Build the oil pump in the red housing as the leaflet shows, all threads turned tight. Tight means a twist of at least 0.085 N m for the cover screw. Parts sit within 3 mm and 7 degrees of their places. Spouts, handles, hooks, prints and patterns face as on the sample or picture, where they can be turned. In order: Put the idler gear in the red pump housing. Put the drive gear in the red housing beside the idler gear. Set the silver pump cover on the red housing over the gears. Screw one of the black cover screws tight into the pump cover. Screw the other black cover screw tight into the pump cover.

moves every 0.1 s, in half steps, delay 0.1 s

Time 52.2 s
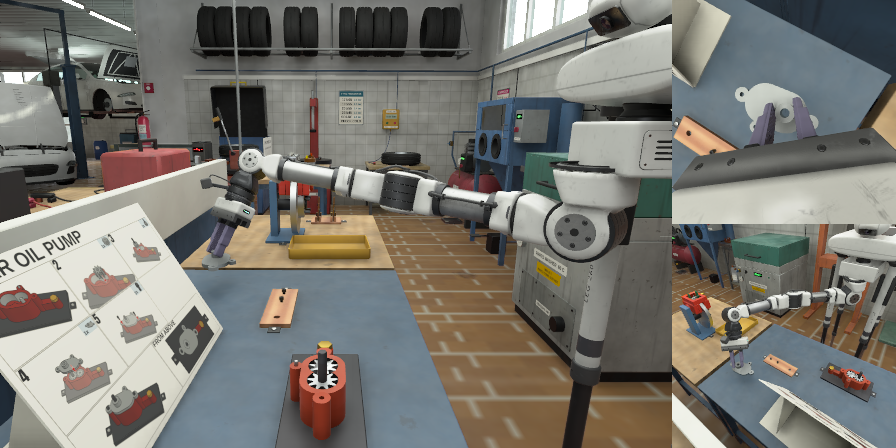C513 R431571487464586465431500572025e539535485

R557468475498458498500
R558470470500460498500
R558476466500460498500
R558478466500458500500
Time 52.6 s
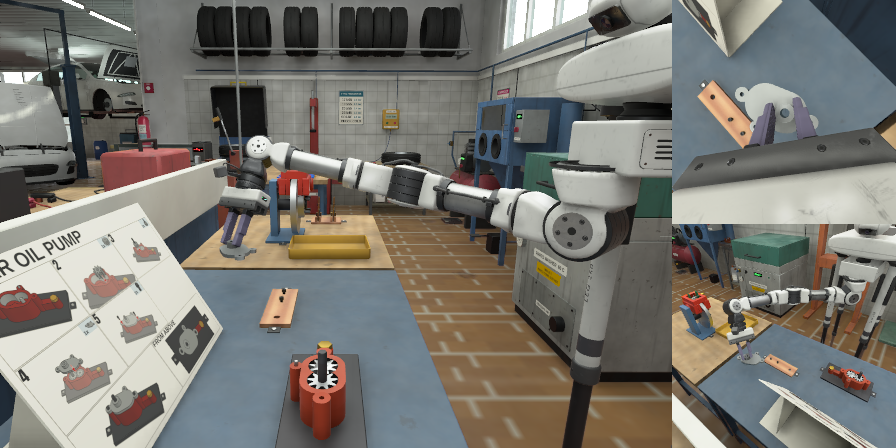C513 R442565482475586456413500549025e544533490

R556480465498458500500
R556484461498460500500e515496515
R556486459498460498500
R553486457500458498500
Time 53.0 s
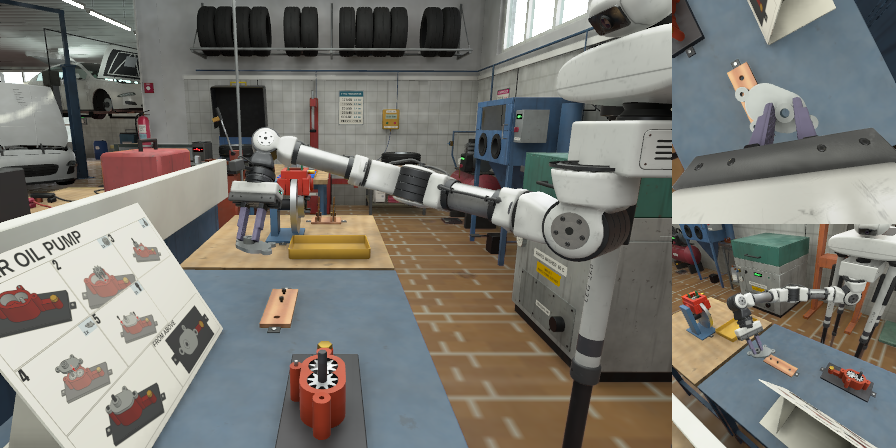C513 R454560474489586451402499522025e548533494

R551486455500458500500
R551490453500460500500
R549492453500460498500
R545492449500458498500e500490498
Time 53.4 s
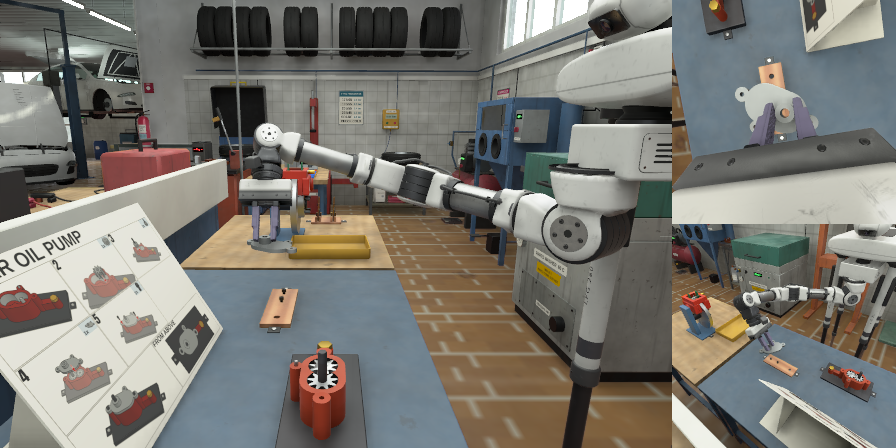C513 R465558465503586450400499493025e550533495

R543494447498458500500e502476500
R541494445498460500500e502468498
R539498446500460500500e500472494
R535498444500460500500e493470488
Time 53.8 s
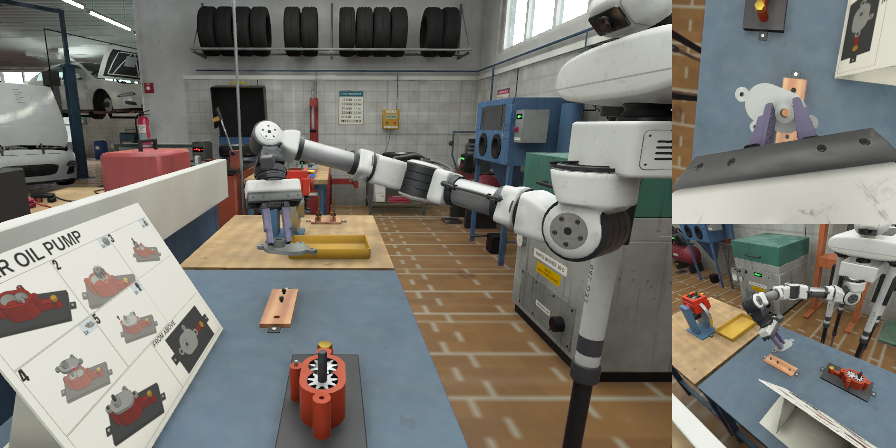C513 R474557455518586453407499464025e551530495

R533498444500460498500e487470483
R531498442500460498500e483476479
R528498440500458500500e480474475
R526500440500458500500e480474473
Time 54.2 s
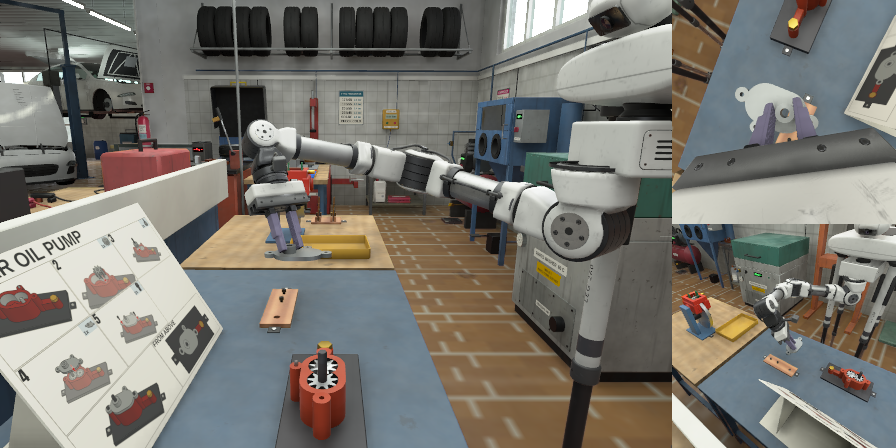C513 R481557443531586460421500439025e548524492

R524500440500460500500e476484471
R522500439500460500500e470492468
R518502439500460500500e470482462
R514502437500460500500e469476456
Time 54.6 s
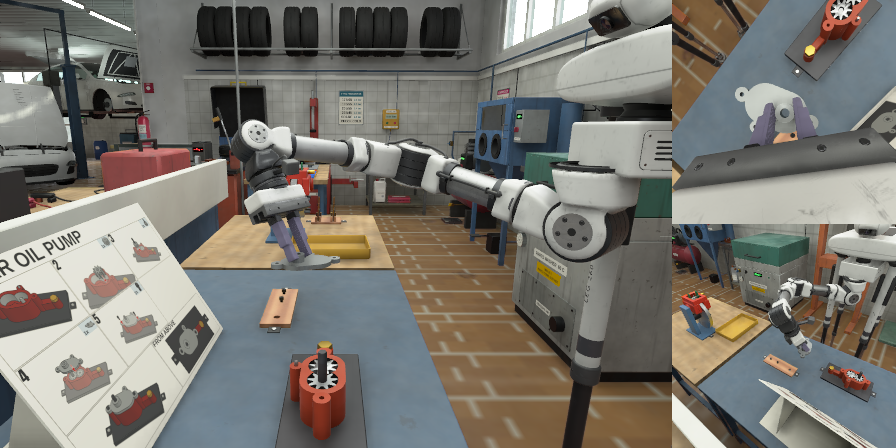C513 R486557431541586471442500419025e544521486

R512502437500460500500e465488452
R512502437500458500500e465498452
R510504437500458500500e463502448
R508504437500460500500e467490444
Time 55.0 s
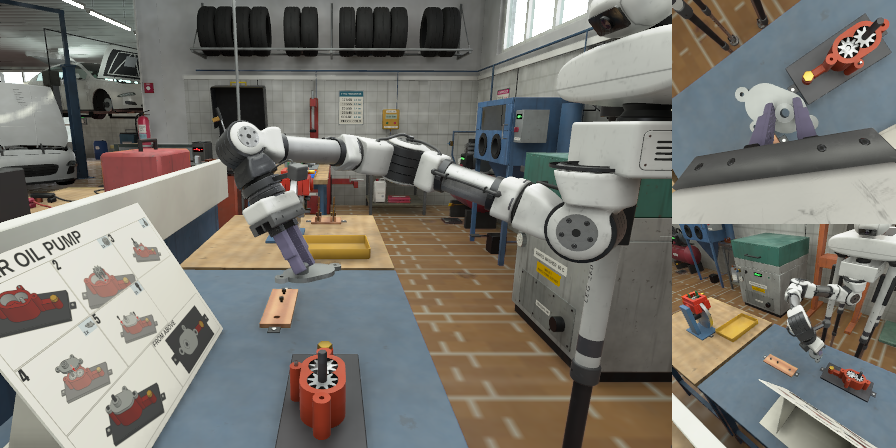C513 R489558418547587484468500405025e537518477

R504504436500460500500e472476438
R502502436500460500500e470484434
R502502436500460500500e470496434
R500504438500460500500e470504434
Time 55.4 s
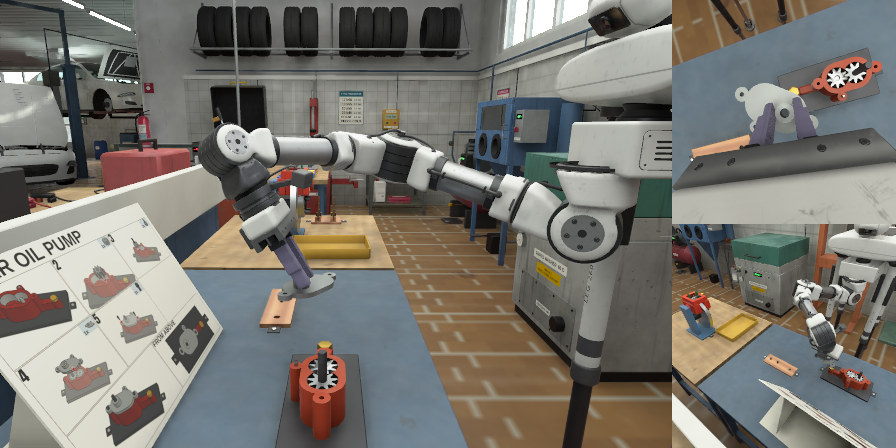C513 R491559405550587498497500400025e530515465

R499504444500460500500e476496433
R497504450500460500500e482486433
R498502460500460500500e490476440
R498500466498460502500e495474448
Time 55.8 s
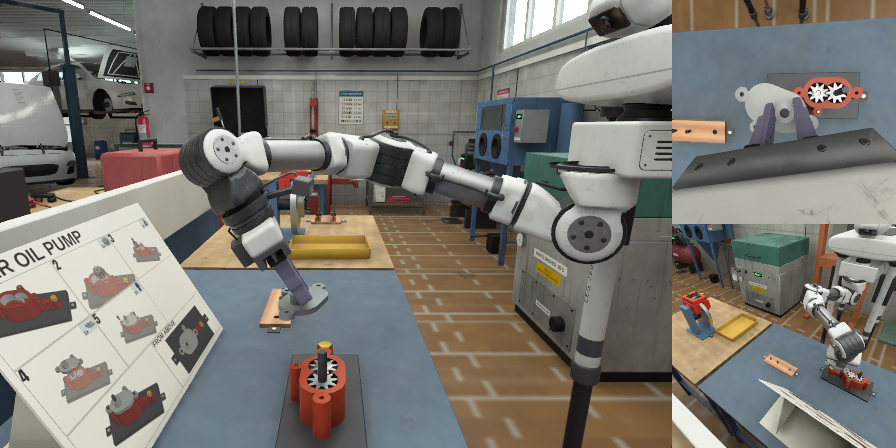C513 R490560393549586513525500403025e525514451

R497500478498462502500e497476458
R497500486500466500500e500482468
R498500494500480500500e501488482
hold
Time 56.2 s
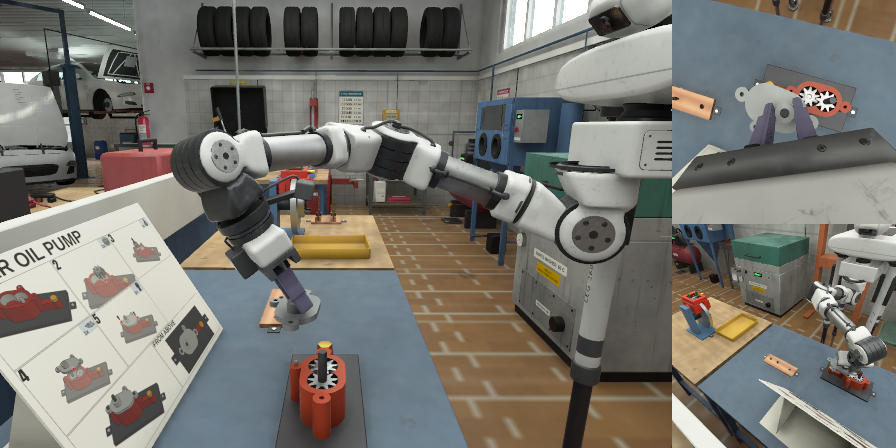C513 R490560388543587525550499414025e524510442

R500500500500500500500
hold
hold
R500498498500498500500
R500498498500494500500
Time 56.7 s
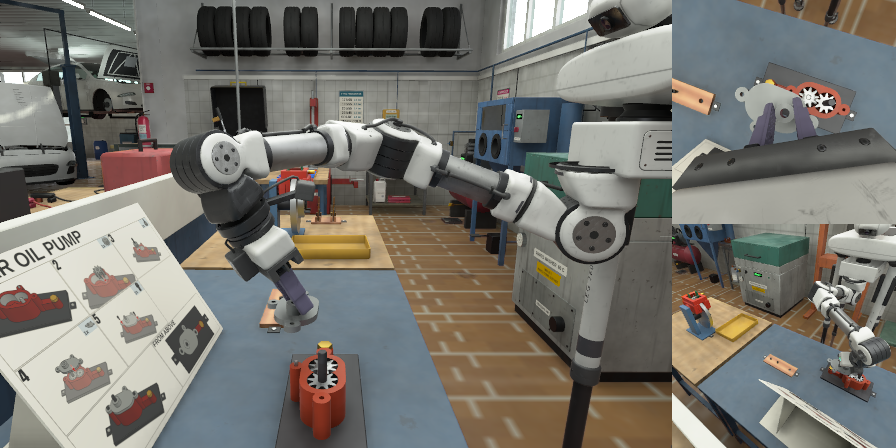C513 R490560388542587526553499415025e524509441

hold
hold
R500500500
hold
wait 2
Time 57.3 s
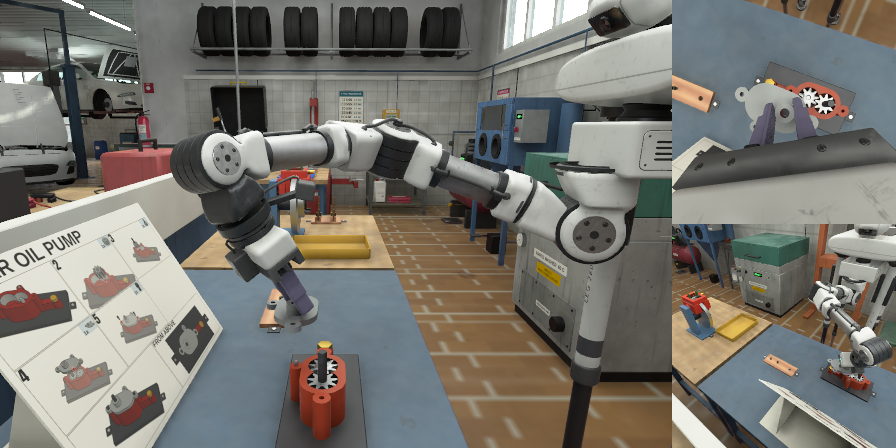C513 R490560387542587527555499417025e524509441

hold
R506500492
R513502481502498500500
R522506465
R529506456
R533508450e499496476
